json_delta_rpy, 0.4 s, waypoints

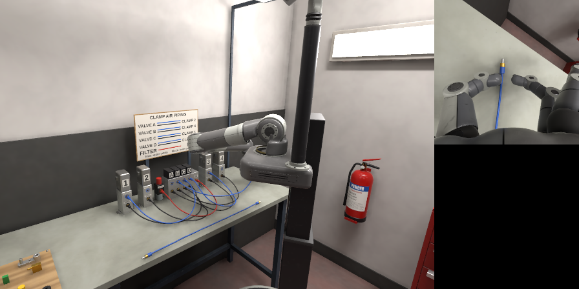R 212 -528 61, -13 -49 -86, -99 5 12, 17, tips 0 -21 158, 30 125 157, 0 19 160, -30 125 157. Base. Camera -36 1106 720, 29 -92 -27, -95 -30 2

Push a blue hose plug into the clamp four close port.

{"arm": {"position": {"x": 0.3, "y": 0.2, "z": -3.5}, "rotation": {"roll": -0.6, "pitch": 0.0, "yaw": -0.2}, "thumb": {"thumb_x": 0.0, "thumb_y": 0.1, "thumb_z": 0.0}, "index": {"index_x": 0.0, "index_y": -0.2, "index_z": 0.5}, "middle": {"middle_x": 0.0, "middle_y": 0.2, "middle_z": -0.2}, "ring": {"ring_x": 0.0, "ring_y": 0.6, "ring_z": -0.4}}}
